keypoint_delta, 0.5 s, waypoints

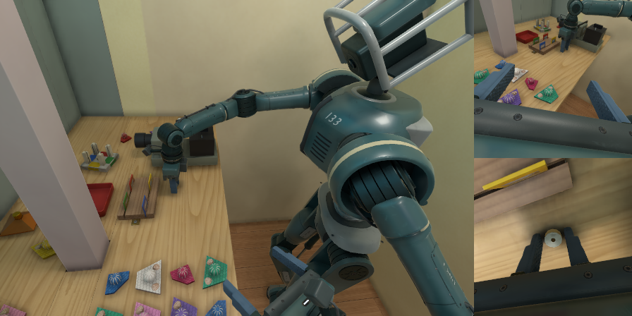R -174 608 634, -1 100 1, -4 -1 100, 34. L 64 423 234, -62 26 74, 78 9 62, 110. Base. Camera 1547, 4 60 80, 100 -7 0

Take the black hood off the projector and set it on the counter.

R547406542450492494447494494
